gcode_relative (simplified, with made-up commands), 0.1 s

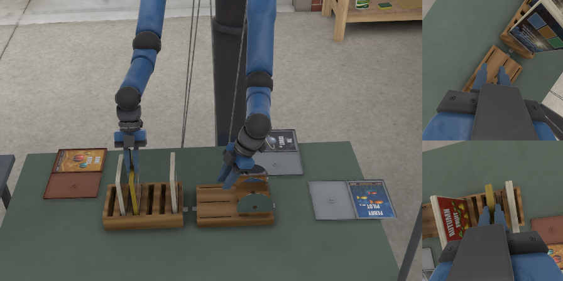R 759 86 201, 41 24 -88, 50 -87 0, 13. L 660 361 178, 32 -34 -89, -56 -82 11, 26. Base. Camera 1722 910 1303, -68 -38 -63, -47 88 -2

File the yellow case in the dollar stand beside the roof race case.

T1 G91 G1 X0.1 Y0.1 Z-0.5 A0.0 B0.0 C0.0 S26.9
